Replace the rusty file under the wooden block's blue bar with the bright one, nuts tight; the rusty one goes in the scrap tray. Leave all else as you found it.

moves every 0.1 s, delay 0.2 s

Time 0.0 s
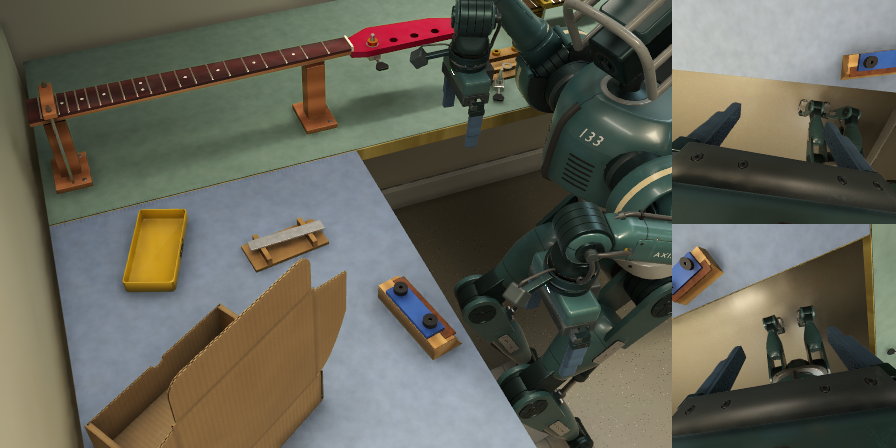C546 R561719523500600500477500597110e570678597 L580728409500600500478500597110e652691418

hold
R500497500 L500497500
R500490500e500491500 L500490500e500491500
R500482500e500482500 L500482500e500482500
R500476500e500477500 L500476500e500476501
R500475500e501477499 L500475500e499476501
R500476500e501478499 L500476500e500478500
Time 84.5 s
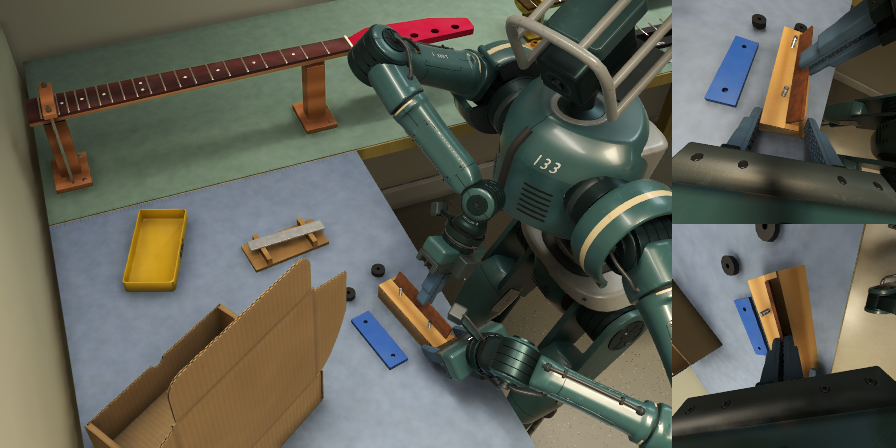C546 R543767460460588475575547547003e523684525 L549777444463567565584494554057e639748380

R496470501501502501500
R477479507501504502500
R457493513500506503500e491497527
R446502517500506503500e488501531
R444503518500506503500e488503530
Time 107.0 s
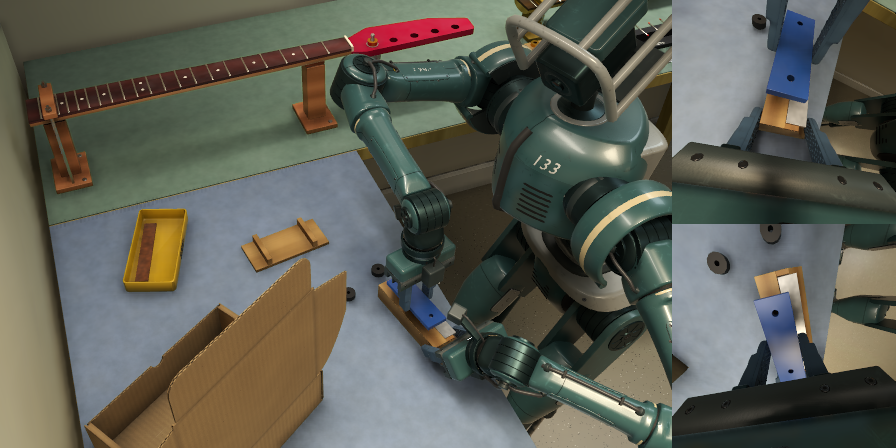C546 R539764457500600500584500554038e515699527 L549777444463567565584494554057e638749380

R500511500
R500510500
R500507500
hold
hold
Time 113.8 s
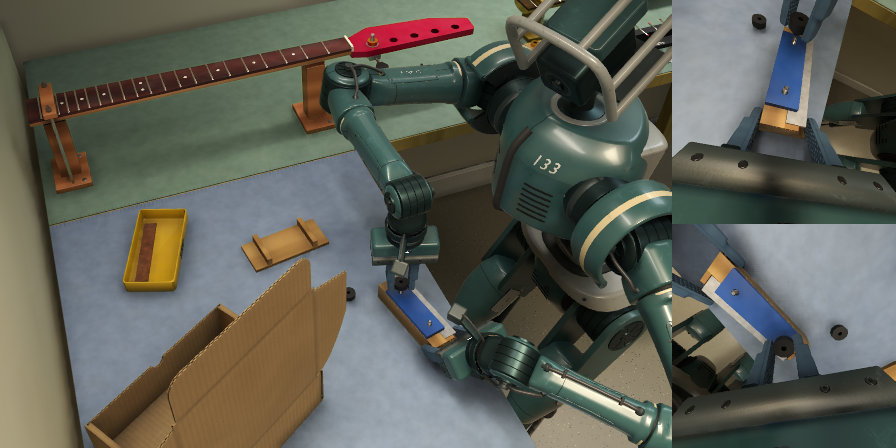C546 R534764466500600500400500495025e509709537 L549777444463567565584494554057e638749380

R500505502
R500505501
R500505500
R500505500500502500500
R500505500500511500500
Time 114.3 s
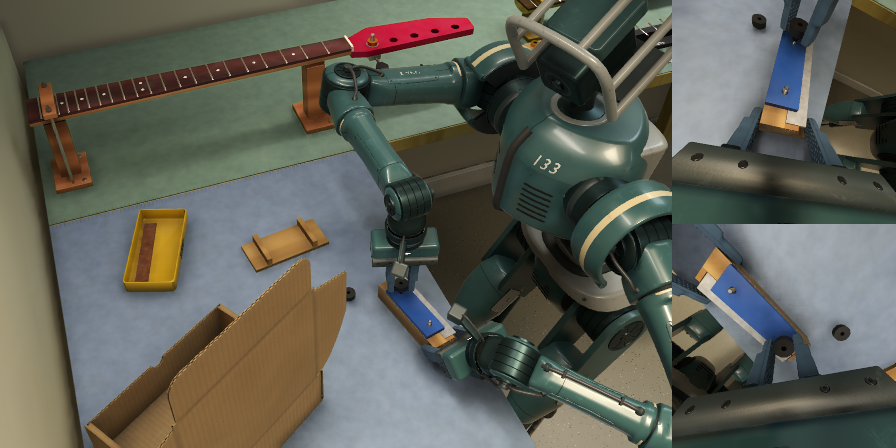C546 R534766466500600500400500495025e509710538 L549777444463567565584494554057e638749380

R500502500500523500500
R500500500500537500500
R500500500500548500500
R500500500500554500500e501492501
R499500500500555500500
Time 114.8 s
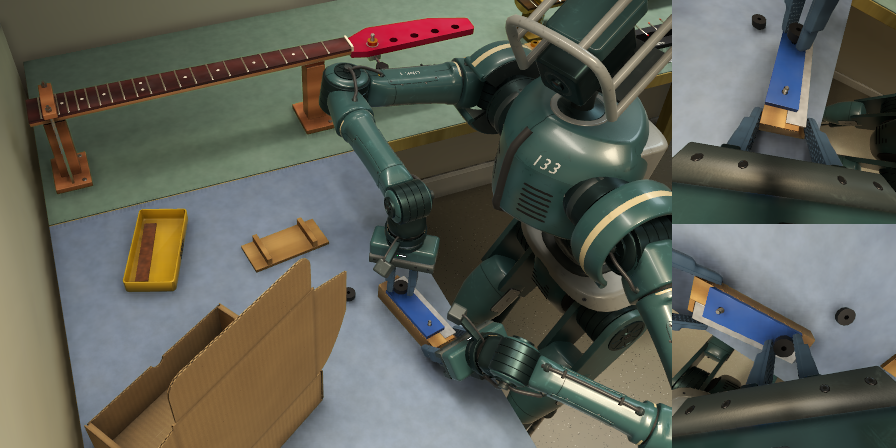C546 R534767466500600500406500535025e509710538 L549777444463567565584494554057e638749380

R499500500500556500500
R499500500500555500500
R499500500501555500500
R499500500501555500500e502491499
R499500500500556500500
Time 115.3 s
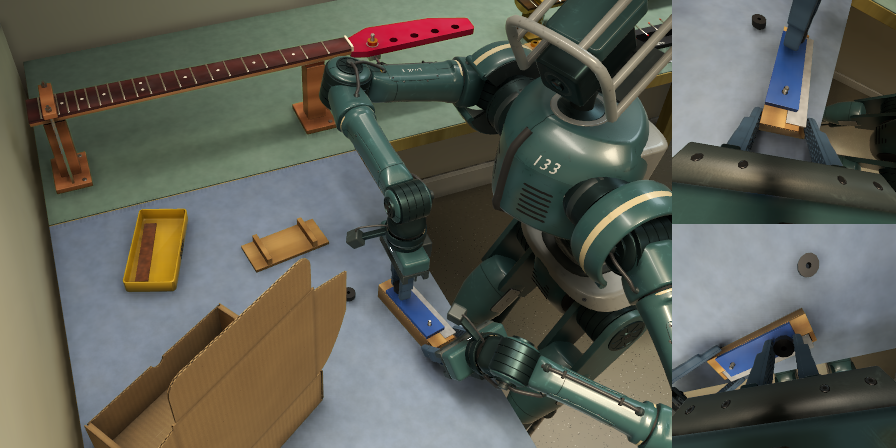C546 R534767466500600500478500598025e509707538 L549777444463567565584494554057e638749380

R499500500500556500500
R499500500501555500500
R499500500501555500500
R499500500500556500500e503489500
R500500501500555500500
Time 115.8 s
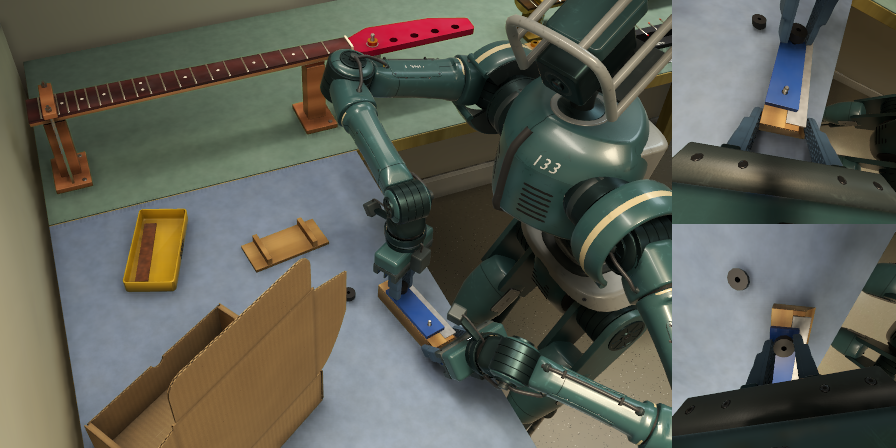C546 R534767466500600500562500578025e510703537 L549777444463567565584494554057e638749380

R500500501501555500500
R500500500501555500500
R499500500501555500500
R499500500500555500500e505487498
R499500500500555500500
